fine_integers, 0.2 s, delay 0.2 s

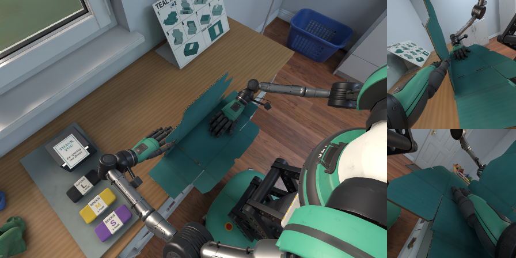R 390 -119 730, 3 38 -92, 5 92 38, 29, tips 56 104 74, 27 143 97, 4 153 101, -18 144 98, -40 123 85. L 487 174 816, -25 -34 -91, -7 94 -33, 24, tips 52 -105 74, 24 -136 105, 4 -153 102, -17 -145 97, -40 -123 85. Base. Camera 248 317 1545, 27 -37 -89, -77 -64 3
39013,-11897,73049,801,30581,6096,2940,5601,10397,7416,2698,14331,9672,443,15343,10124,-1756,14404,9764,-4020,12263,8530,48736,17387,81608,365,-28334,5029,2417,5184,-10534,7370,2392,-13618,10466,411,-15284,10178,-1721,-14525,9704,-3984,-12281,8509,0,0,0

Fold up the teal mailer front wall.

38654,-12299,71771,805,30900,5153,1492,5515,10446,7417,2673,13574,10438,646,14157,11322,-1658,13770,10544,-4010,12203,8587,52641,17473,81301,1483,-30523,5424,2665,5495,-10432,7423,2730,-13848,10123,410,-15355,10107,-1804,-14464,9775,-3989,-12278,8512,-2,-11,0
